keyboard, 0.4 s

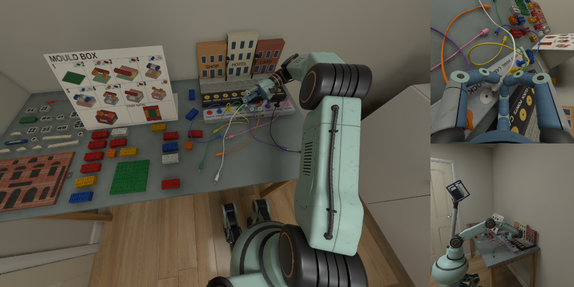R 136 489 479, -76 50 -41, -57 -24 78, 5, tips 0 -13 132, 6 7 130, -6 8 131. Base. Camera 552, 0 87 50, 100 0 0

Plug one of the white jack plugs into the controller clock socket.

> d6 f3 w1 x5
